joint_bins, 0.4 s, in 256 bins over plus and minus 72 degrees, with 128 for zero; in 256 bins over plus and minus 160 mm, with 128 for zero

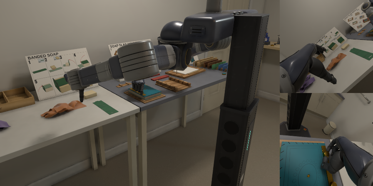R joints 25 67 -82 52 106 -92 -105, 491 -107 35, -3 3 -100, -64 77 5, 7, tips 18 31 106, 18 62 108, 7 44 66, -9 40 59, -21 40 53. L joints 98 98 -109 100 0 30 83, 473 362 223, 47 -28 -84, -72 43 -55, 96, tips 15 12 123, 21 -106 124, 4 -106 125, -13 -107 122, -28 -104 102. Torso joints 633. Base. Camera -331 941 583, 58 -73 -38, -79 -62 -2

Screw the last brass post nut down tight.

161 116 122 171 106 173 202 0 128 128 128 128 128 128 128 129 126 127 129 127 128 129 127 128 127 128 128 128 128 128 255 128 128 128 128 128 128 128 128 128 128 128 128 128 128 128 129 128 128 128
